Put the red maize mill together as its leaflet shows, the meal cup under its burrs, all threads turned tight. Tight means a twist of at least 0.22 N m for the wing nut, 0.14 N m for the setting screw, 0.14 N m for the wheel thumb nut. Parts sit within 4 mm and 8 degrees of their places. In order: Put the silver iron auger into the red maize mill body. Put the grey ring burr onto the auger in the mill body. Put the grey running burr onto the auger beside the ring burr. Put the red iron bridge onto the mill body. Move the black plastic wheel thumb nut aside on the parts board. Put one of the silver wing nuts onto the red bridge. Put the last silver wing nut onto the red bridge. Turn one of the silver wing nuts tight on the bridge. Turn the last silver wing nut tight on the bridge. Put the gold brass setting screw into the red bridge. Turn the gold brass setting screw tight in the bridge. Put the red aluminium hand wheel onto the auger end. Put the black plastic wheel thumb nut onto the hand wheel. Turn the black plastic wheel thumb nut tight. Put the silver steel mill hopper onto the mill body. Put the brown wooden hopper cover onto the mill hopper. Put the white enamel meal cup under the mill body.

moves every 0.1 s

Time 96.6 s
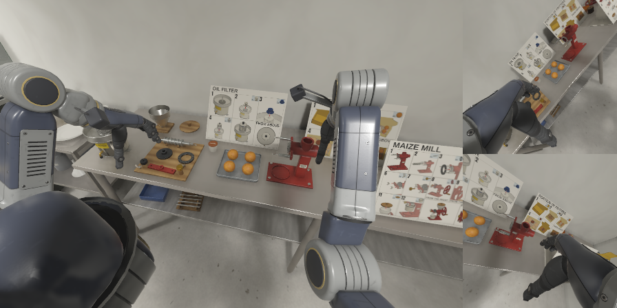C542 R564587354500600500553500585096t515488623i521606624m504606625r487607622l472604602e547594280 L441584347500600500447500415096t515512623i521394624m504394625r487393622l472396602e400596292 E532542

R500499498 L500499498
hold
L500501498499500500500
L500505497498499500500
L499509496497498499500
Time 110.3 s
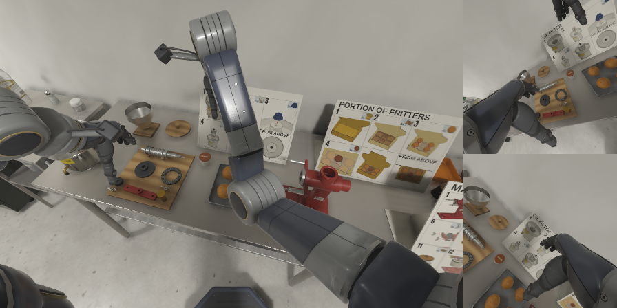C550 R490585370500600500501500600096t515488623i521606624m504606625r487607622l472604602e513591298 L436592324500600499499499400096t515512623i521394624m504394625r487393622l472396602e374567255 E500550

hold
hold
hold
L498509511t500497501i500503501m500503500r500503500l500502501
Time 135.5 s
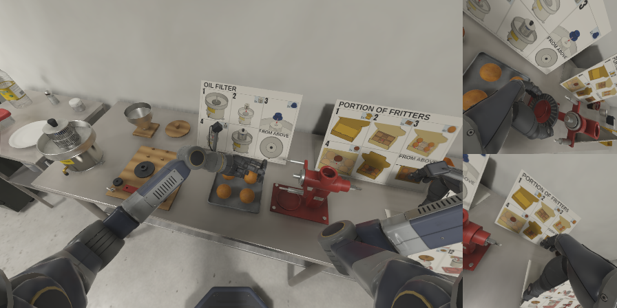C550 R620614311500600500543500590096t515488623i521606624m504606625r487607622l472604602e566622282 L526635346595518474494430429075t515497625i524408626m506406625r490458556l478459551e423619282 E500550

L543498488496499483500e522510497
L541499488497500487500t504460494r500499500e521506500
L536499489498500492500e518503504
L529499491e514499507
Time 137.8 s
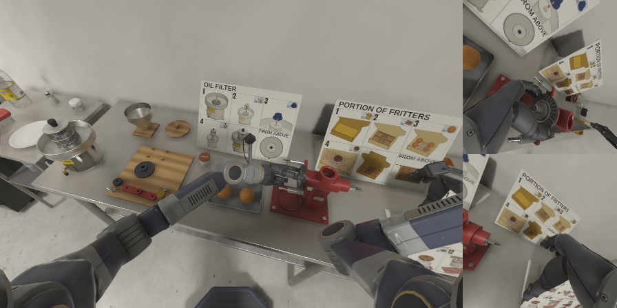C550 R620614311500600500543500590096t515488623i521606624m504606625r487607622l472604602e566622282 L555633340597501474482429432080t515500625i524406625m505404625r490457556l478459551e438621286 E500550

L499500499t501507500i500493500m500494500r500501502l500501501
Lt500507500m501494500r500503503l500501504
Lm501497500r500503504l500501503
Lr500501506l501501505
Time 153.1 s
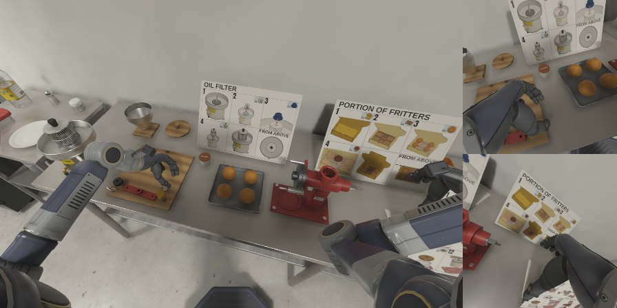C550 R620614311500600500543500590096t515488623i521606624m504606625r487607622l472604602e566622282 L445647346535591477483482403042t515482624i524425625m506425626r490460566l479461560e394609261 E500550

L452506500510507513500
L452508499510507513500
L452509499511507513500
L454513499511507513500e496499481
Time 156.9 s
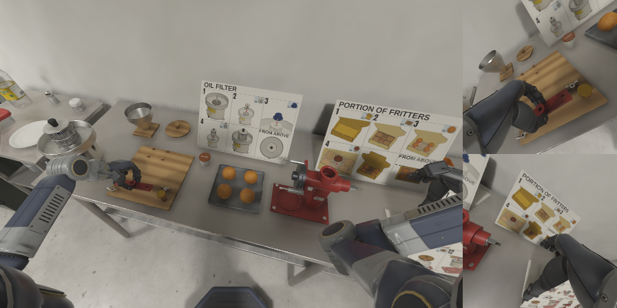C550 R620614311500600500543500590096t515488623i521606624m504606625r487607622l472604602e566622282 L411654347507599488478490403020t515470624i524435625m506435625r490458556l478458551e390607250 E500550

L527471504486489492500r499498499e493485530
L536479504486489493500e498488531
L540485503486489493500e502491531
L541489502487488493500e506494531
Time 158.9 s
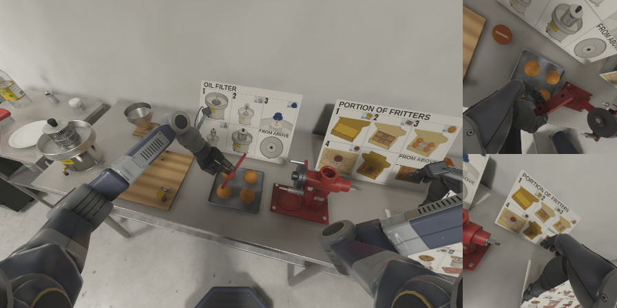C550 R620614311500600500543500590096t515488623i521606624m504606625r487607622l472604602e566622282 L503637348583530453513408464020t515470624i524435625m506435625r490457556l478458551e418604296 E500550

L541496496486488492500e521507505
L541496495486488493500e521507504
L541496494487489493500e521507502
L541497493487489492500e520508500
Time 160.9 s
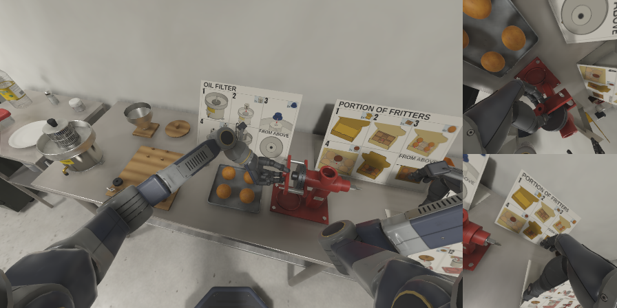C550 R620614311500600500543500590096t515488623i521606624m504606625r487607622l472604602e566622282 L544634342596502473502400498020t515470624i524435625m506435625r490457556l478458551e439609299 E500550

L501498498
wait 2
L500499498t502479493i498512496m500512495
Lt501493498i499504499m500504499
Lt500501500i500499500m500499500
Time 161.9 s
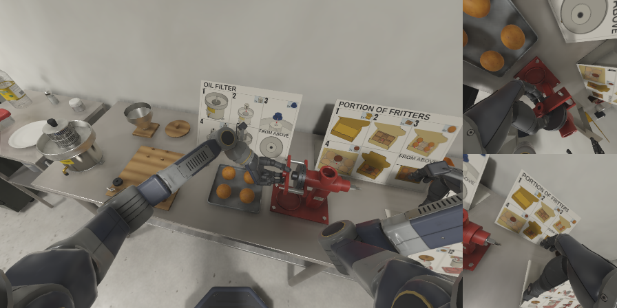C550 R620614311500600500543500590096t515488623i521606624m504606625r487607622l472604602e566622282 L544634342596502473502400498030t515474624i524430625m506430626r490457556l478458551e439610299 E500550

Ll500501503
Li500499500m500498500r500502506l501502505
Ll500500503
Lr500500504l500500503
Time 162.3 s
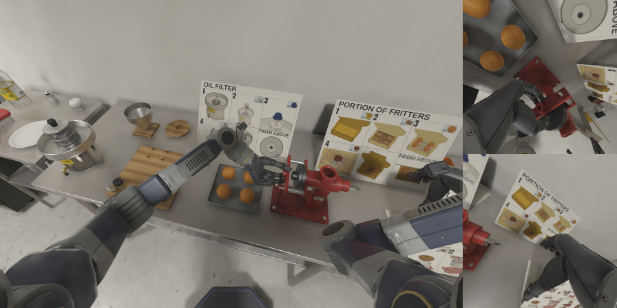C550 R620614311500600500543500590096t515488623i521606624m504606625r487607622l472604602e566622282 L544634342596502473502400498036t515478624i524427625m506427625r490459562l478460556e439610299 E500550

Lr500500502l500500502
Lr500500502
Lr500500502l501500501
Ll501500501
L497499499t500505501i500495500m500496500
L486499502r500501501l500501501e492498500
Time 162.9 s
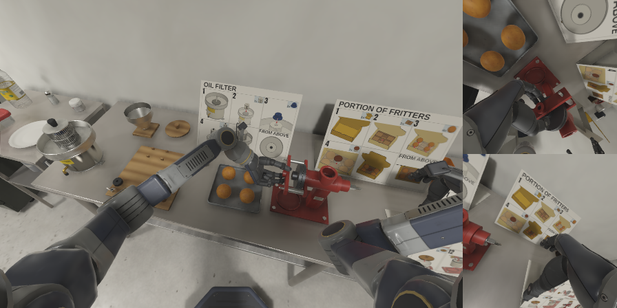C550 R620614311500600500543500590096t515488623i521606624m504606625r487607622l472604602e566622282 L544634342596502473502400498036t515478624i524427625m506427625r490459565l479460559e439610299 E500550

L472499506501501501500m500496500e484497499
L459499509504502506500t500502500
L451500509506503511500
L449501508507504513500
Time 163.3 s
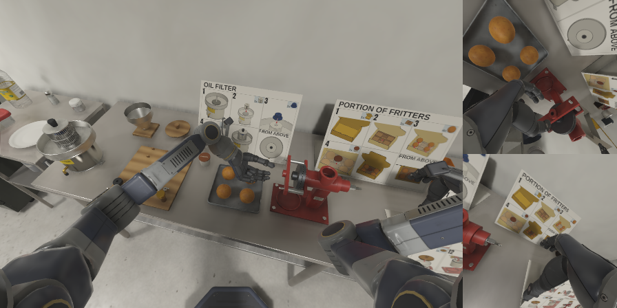C550 R620614311500600500543500590096t515488623i521606624m504606625r487607622l472604602e566622282 L528634345595512471510401492046t515483625i524423625m506422626r490460566l478461559e430608298 E500550

L449502506508504514500e475488501
L449502505508504514500e474487500
L449503505508504514500e476488499
L449504504508505514500e477489497
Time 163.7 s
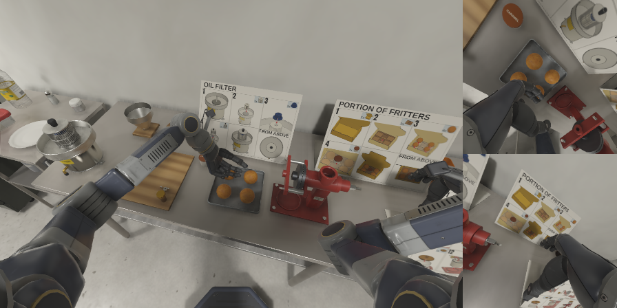C550 R620614311500600500543500590096t515488623i521606624m504606625r487607622l472604602e566622282 L505637348588535469530407480046t515484625i524423625m506422626r490460566l478461559e419603297 E500550

L449505503508505514500e478489495
L449505503508504515500e479489494
L450505503508504515500e479489493
L451505503508504514500e480490493
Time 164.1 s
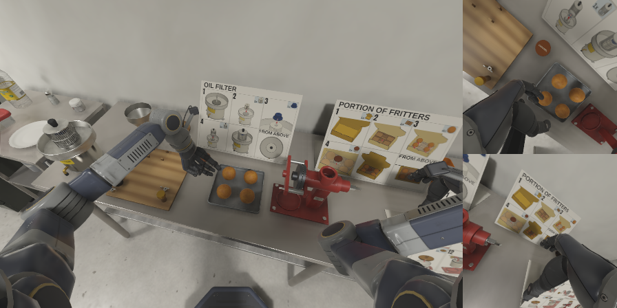C550 R620614311500600500543500590096t515488623i521606624m504606625r487607622l472604602e566622282 L483640350576557469547419466046t515484625i524423625m506422626r490460566l478461559e409599294 E500550

L451505503507504514500e480491491
L450505503507504514500e481491490
L450505503508504514500e481491489
L450505503508504514500e482491488
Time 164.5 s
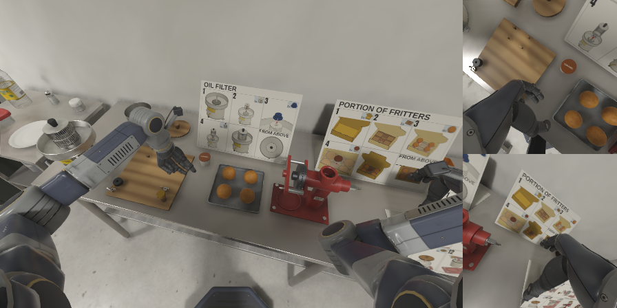C550 R620614311500600500543500590096t515488623i521606624m504606625r487607622l472604602e566622282 L460643352561575473560435454046t515484625i524423625m506422626r490460566l478461559e400595289 E500550

L451505503508504515500e483491487
L451505502508504515500e484492486
L451505502508504514500e484493485
L451505502508504514500e485494484
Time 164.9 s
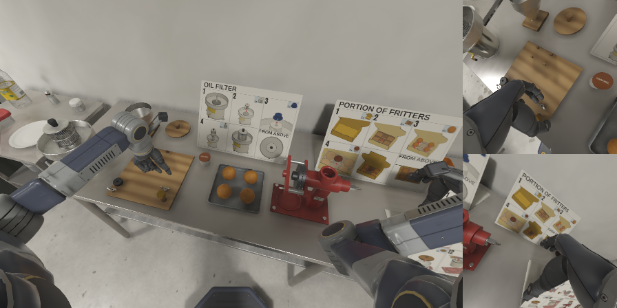C550 R620614311500600500543500590096t515488623i521606624m504606625r487607622l472604602e566622282 L438646354541589480569455443046t515484625i524423625m506422626r490460566l478461559e392591283 E500550

L451506502508504514500e486494483
L451506502508504514500e487495482
L451506501508504514500e488496481
L452507500508504515500e489497481
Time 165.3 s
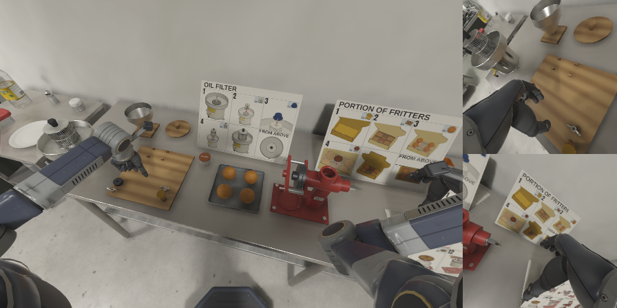C550 R620614311500600500543500590096t515488623i521606624m504606625r487607622l472604602e566622282 L415650356520597489572477435046t515484625i524423625m506422626r490460566l478461559e386589274 E500550

L452508500508504514500e490499480
L453510500508503512500e492501480
L455511499506502510500e494501483
L465513499503501506500e498503488
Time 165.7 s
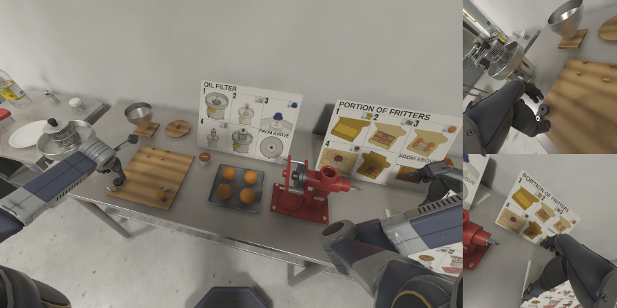C550 R620614311500600500543500590096t515488623i521606624m504606625r487607622l472604602e566622282 L393654357502600499571498430046t515484625i524423625m506422626r490460566l478461559e382589266 E500550

L477513499e500504494
L489508499
L497502499
L501499499
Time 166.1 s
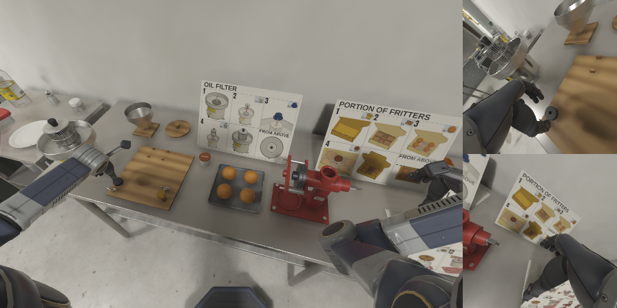C550 R620614311500600500543500590096t515488623i521606624m504606625r487607622l472604602e566622282 L387658357500600499571500430046t515484625i524423625m506422626r490460566l478461559e382590264 E500550

hold
hold
hold
hold
L502500500
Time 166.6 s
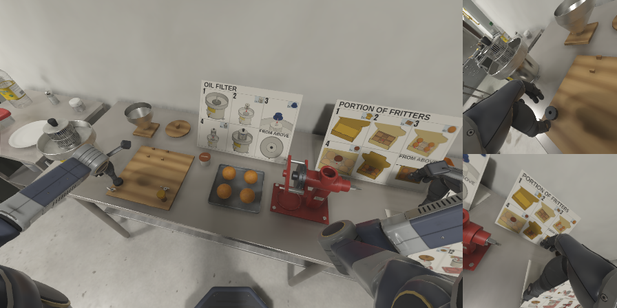C550 R620614311500600500543500590096t515488623i521606624m504606625r487607622l472604602e566622282 L387658357500600500571500430046t515484625i524423625m506422626r490460566l478461559e382590264 E500550

hold
L501499499
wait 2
L500512499
L500524499
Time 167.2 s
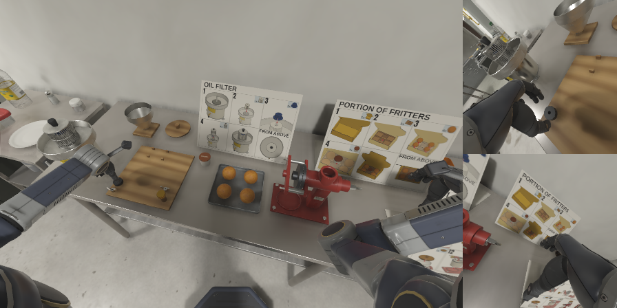C550 R620614311500600500543500590096t515488623i521606624m504606625r487607622l472604602e566622282 L387658357500600500571500430046t515484625i524423625m506422626r490460566l478461559e383591264 E500550

L501526499
L501520499e505507503
L500511499
hold
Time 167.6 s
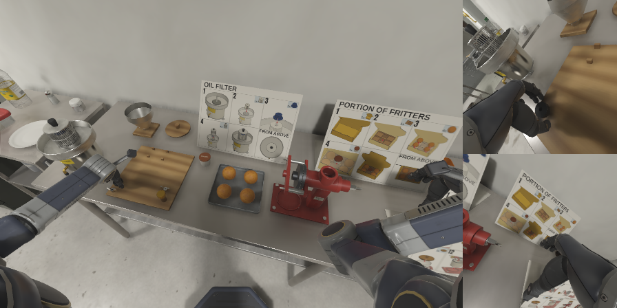C550 R620614311500600500543500590096t515488623i521606624m504606625r487607622l472604602e566622282 L387669357500600499571500430046t515484625i524423625m506422626r490460566l478461559e385595265 E500550

hold
Lt500495500i500504500m500505500
Lt500487500i500512500m500512500
Lt500487500i500512500m500512500
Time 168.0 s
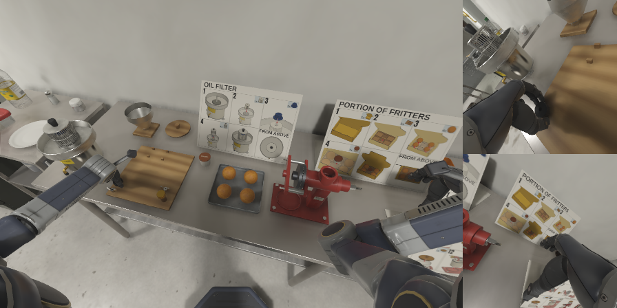C550 R620614311500600500543500590096t515488623i521606624m504606625r487607622l472604602e566622282 L387669357500600500571500430030t515476625i524431625m506430626r490460566l478461559e385595265 E500550

Lt500492500i499509500
Lt501491497i499502499m500504498r500500499l501500499
Lt502478492i498507497m500509495r500500497l501499498
Lt504467486i498513495m499515493l501500497
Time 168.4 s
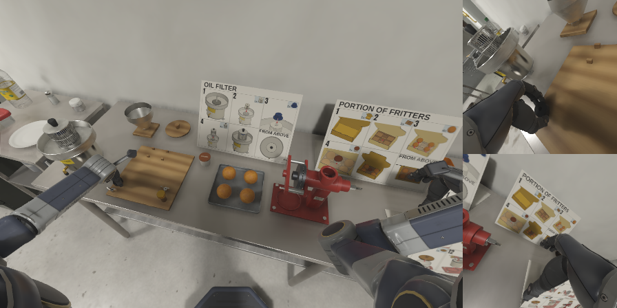C550 R620614311500600500543500590096t515488623i521606624m504606625r487607622l472604602e566622282 L387669357500600500571500430026t515473624i524432625m506431625r490460564l479461558e385595265 E500550

Lt503469488i498515495r500500497l501500497
Lt503470488i498517495m500518493r500500497
Lt502473491i498516496m500516494r500500497l500500498
Lt501479493i498512497m500513495r500500497l500500498
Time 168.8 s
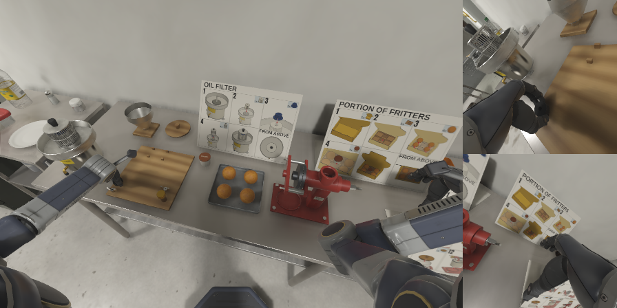C550 R620614311500600500543500590096t515488623i521606624m504606625r487607622l472604602e566622282 L387669357500600500571500430025t515472624i524433625m505432625r490460561l479461555e385595265 E500550

Lr500500497l500499498
Lr500499497l500499498
L501498499l500499498
L502487499501501500500
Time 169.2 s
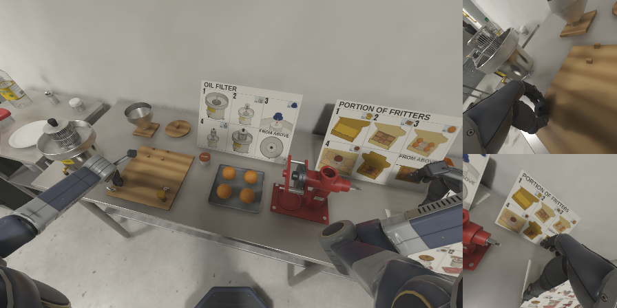C550 R620614311500600500543500590096t515488623i521606624m504606625r487607622l472604602e566622282 L388668357500600500571500430026t515473624i524432625m505432625r490460558l478460552e385595265 E500550

L504477500501503500500r500499499l500499499
L512482501500508500500
L520492503500514500500e497492503
L525497505500516500500t501478493r500499499l500499499
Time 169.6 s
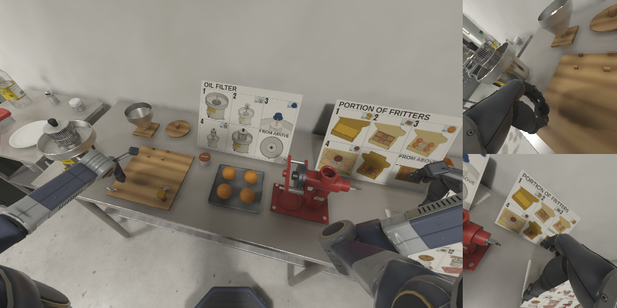C550 R620614311500600500543500590096t515488623i521606624m504606625r487607622l472604602e566622282 L392662358500600500562500422026t515473624i524432625m505432625r490459557l478459551e383592264 E500550

L525498505500517500500
L526499504500517500500
L525499504500517500500r499499499
L526499505500517500500e500493509
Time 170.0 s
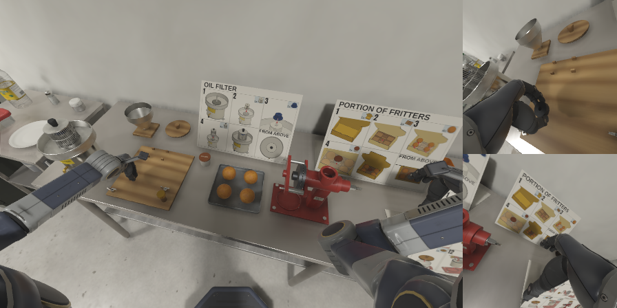C550 R620614311500600500543500590096t515488623i521606624m504606625r487607622l472604602e566622282 L405662361500600500537500407026t515473624i524433625m505432625r490458556l478458551e383590266 E500550

L526499505500517500500e500492510
L526500504500517500500e500492510
L525500504500517500500
L524500504500516500500
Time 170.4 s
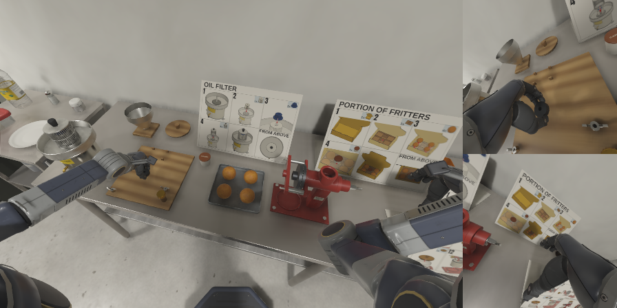C550 R620614311500600500543500590096t515488623i521606624m504606625r487607622l472604602e566622282 L416662363499600500512500401026t515473624i524433625m505432625r490457556l478458551e383587270 E500550

L520502504500514500500
L513508502500509499500
L506513500500504499500
L502509499
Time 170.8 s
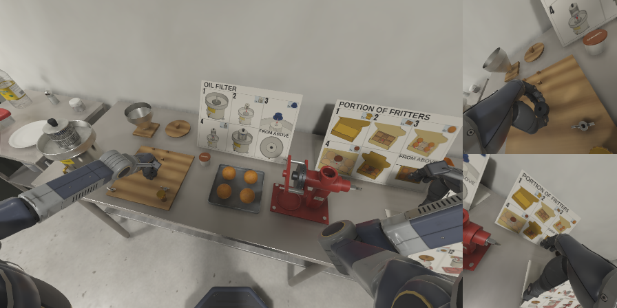C550 R620614311500600500543500590096t515488623i521606624m504606625r487607622l472604602e566622282 L421666364500600499500499400026t515473624i524433625m505432625r490457556l478458551e384587273 E500550

L500502499501500500500
hold
hold
L501504498499500500500
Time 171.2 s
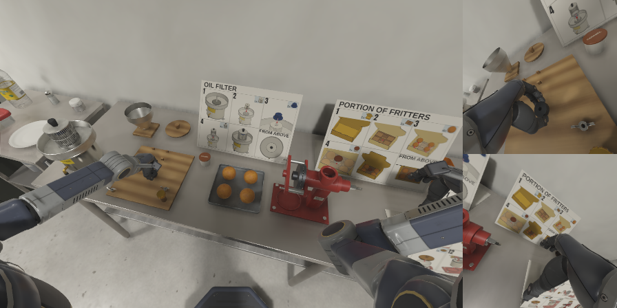C550 R620614311500600500543500590096t515488623i521606624m504606625r487607622l472604602e566622282 L421667364500600500500500400026t515473624i524433625m505432625r490457556l478458551e385588273 E500550

L501509497498500499500
L500507498
hold
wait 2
L500499499
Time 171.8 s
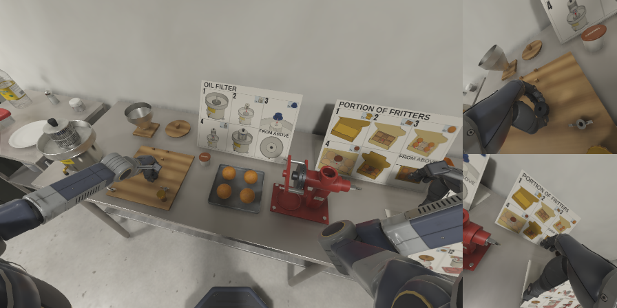C550 R620614311500600500543500590096t515488623i521606624m504606625r487607622l472604602e566622282 L421669364501600498500498400026t515473624i524433625m505432625r490457556l478458551e385589274 E500550

Lt500489497i499506498m500506498
Lt501500500i500501500m500501500
Lt500501500i500498500m500499500
Lt500502500i500497500m500497500
